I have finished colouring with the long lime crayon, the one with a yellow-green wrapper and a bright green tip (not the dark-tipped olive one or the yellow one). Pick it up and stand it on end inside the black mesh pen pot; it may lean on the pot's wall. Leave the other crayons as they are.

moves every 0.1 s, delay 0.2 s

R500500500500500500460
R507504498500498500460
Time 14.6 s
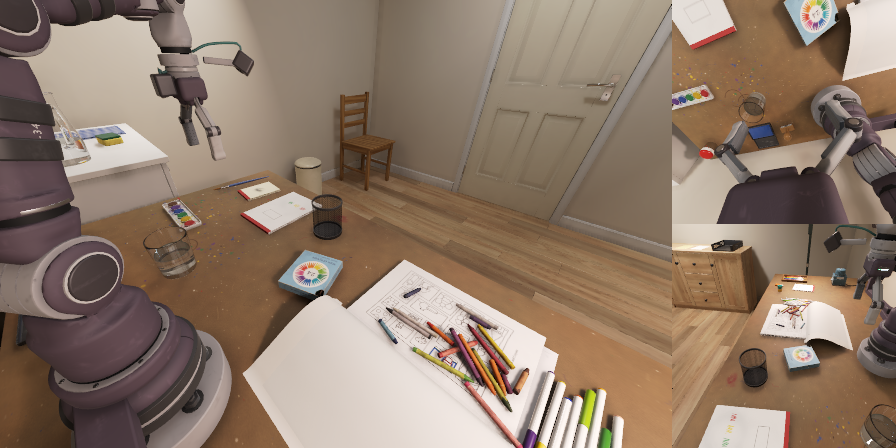C534 R452535351500600500570500428092e445496305

R519511496500496500460
R535521491500490500500
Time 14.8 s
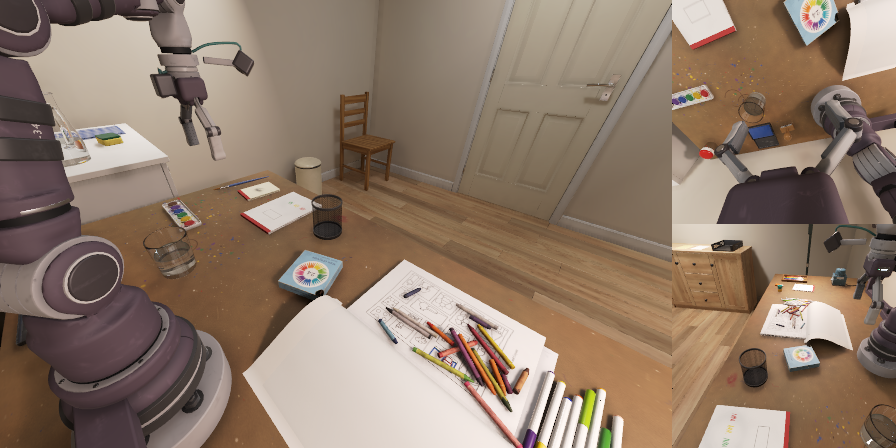C534 R452535351500600500570500428092e445496305

R548529487500484500460
R557536481500476500460
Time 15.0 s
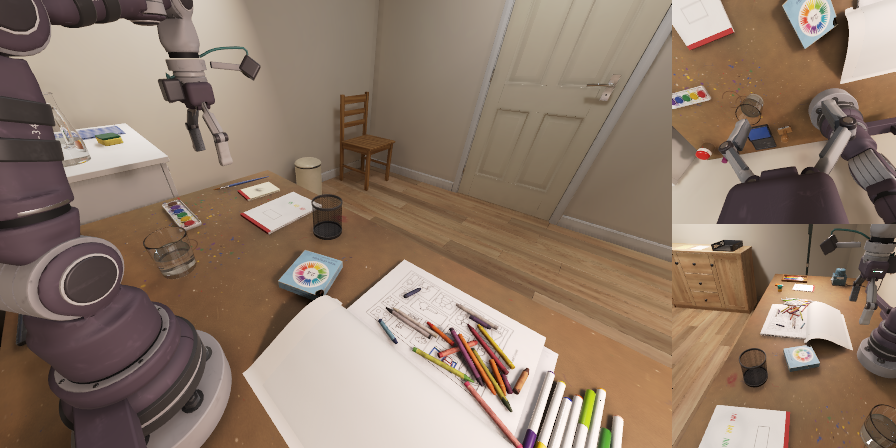C534 R455537350500600500572500430083e446496304

R562541477500469500460
R562543474499463498460
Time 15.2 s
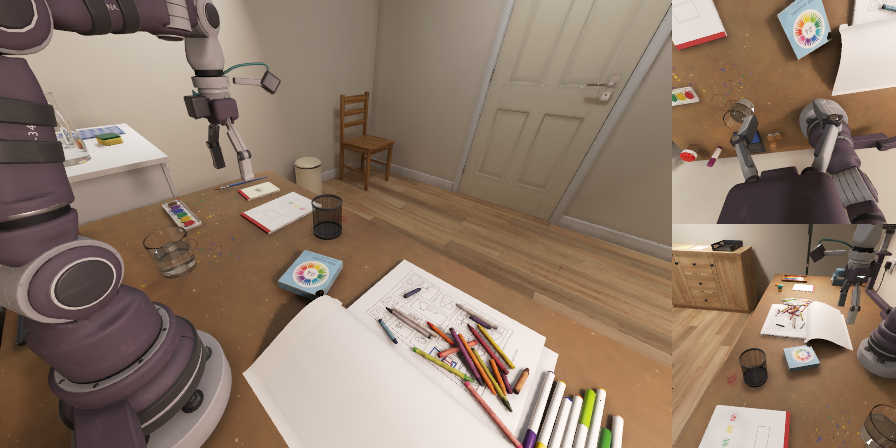C534 R467544347499600500581501441061e448496303

R560543472498460496466
R556541471494459493500
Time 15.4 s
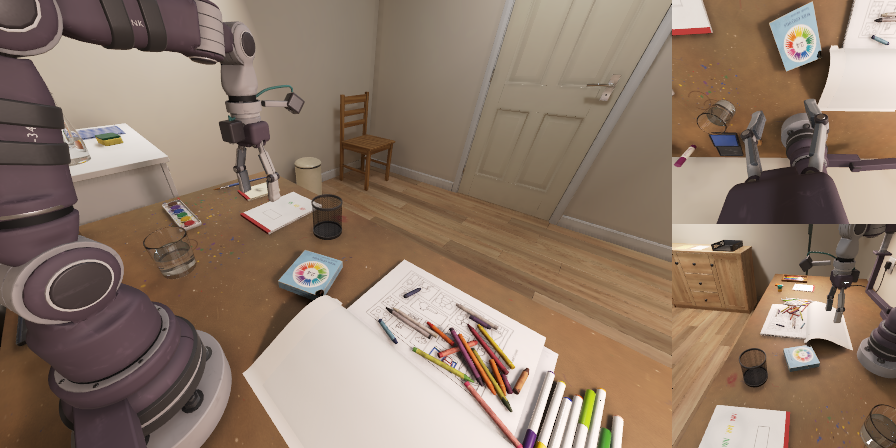C534 R475549344499600500589501454047e449496303

R553538472490459490500
R549535472486460488500
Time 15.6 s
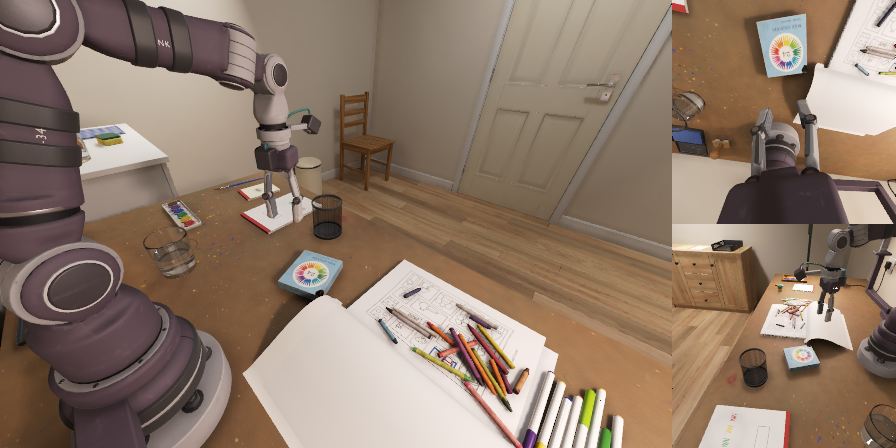C534 R485557339501600499597499476029e452497306

R547534472484461487500
R545533472482462487500
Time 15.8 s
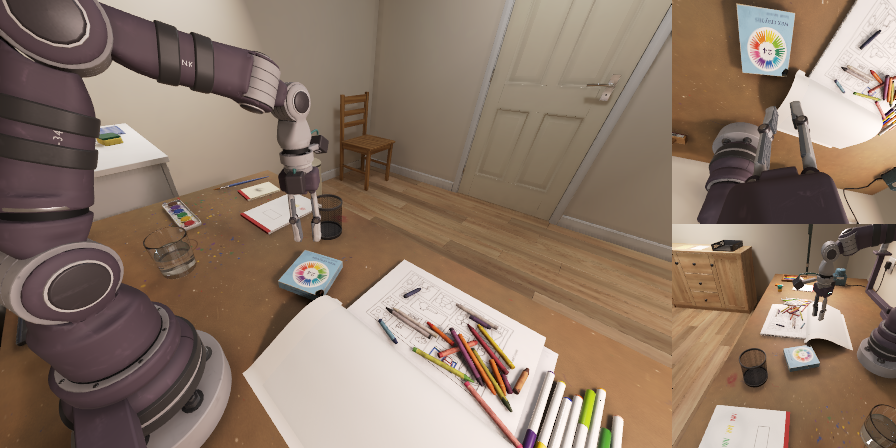C534 R496565333509599493599491507018e455500311

R545532471480463487500
R546532469477463488500
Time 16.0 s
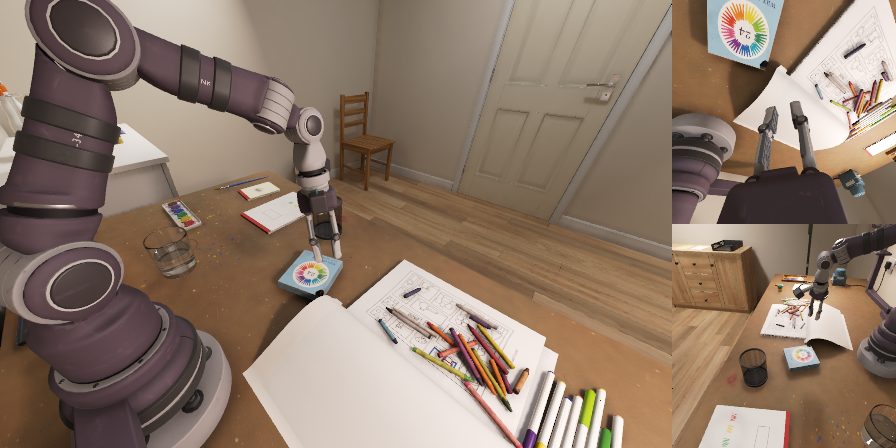C534 R502570329516598488596487524018e456501313

R549532467476464490500
R549531467476467492500
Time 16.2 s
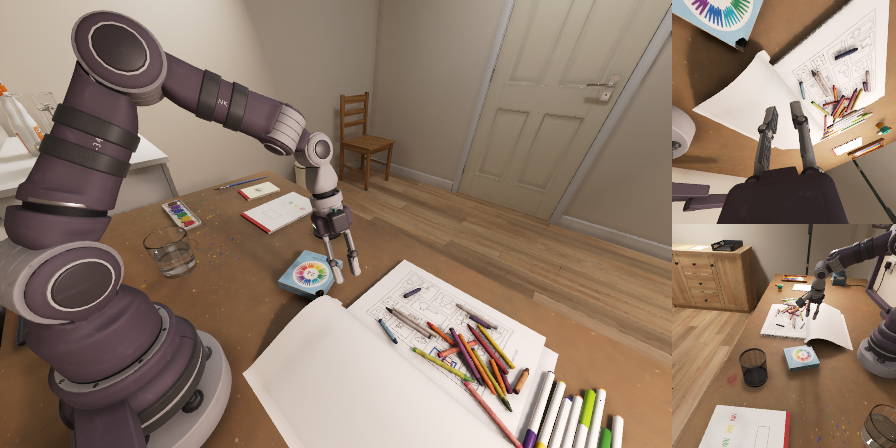C534 R511577323529593479585485551018e459507320

R547527468478471494500
R540520473483478496500
